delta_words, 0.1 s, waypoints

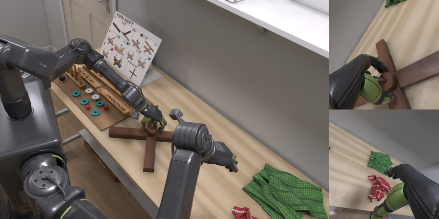R 188 657 480, 0 100 0, 89 0 45, 96, tips 15 -12 123, 21 106 124, 4 106 125, -13 107 122, -28 104 102. L 32 963 910, -2 100 1, -100 -2 -9, 59, tips 15 -10 124, 23 -84 125, 6 -84 125, -10 -40 66, -21 -39 59. Base. Camera 1023, 6 67 74, 100 -9 0

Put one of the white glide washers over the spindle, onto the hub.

R right 0 tipaway 0 L up 40 tipaway 0 close 1t500498500i500503500m500503500r500500499l500500500 B500500500
